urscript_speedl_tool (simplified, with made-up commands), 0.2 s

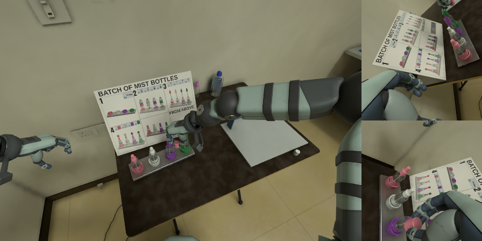R -14 491 330, 1 100 -1, -92 1 39, 13, tips 13 26 104, 20 51 105, 6 51 105, -8 36 47. L -381 449 246, -1 100 -1, -50 -1 -87, 49, tips 12 -8 104, 20 -70 105, 5 -70 105, -8 -34 55. Base. Head 0 48. Camera 660, 0 74 67, 100 0 0

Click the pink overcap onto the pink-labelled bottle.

right: speedl(in_tool([0.167, 0.241, 0.027, 0.01, -0.02, 0.00]), a=5)
right: rq_move(255)
right: set_thumb([0.000, 0.000, 0.000])
right: set_index([0.000, 0.000, 0.000])
right: set_middle([0.000, 0.000, 0.000])
right: set_ring([0.000, 0.000, 0.000])
left: speedl(in_tool([-0.002, 0.001, 0.001, 0.00, 0.00, 0.00]), a=5)
left: rq_move(98)
left: set_thumb([0.000, 0.000, 0.000])
left: set_index([0.000, 0.000, 0.000])
left: set_middle([0.000, 0.000, 0.000])
left: set_ring([0.000, 0.000, 0.000])
set_base([0.000, 0.000, 0.00])
set_head([0.00, 0.00])
